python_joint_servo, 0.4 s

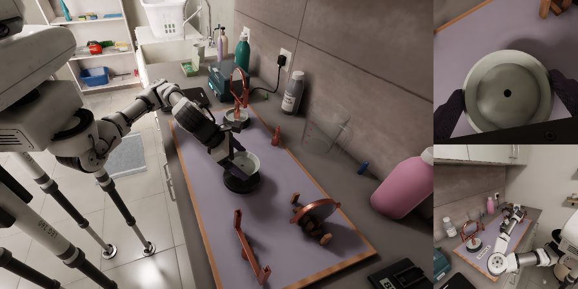R joints -69 90 70 136 113 86 -64, 706 5 93, 66 -3 -75, -3 -100 1, 105. Torso joints 684. Base. Camera 627 -436 572, 0 74 -67, 100 -1 -1
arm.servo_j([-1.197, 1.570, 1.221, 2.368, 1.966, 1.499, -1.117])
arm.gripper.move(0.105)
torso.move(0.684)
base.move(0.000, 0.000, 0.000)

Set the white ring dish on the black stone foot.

arm.servo_j([-1.195, 1.555, 1.251, 2.379, 1.998, 1.488, -1.127])
arm.gripper.move(0.096)
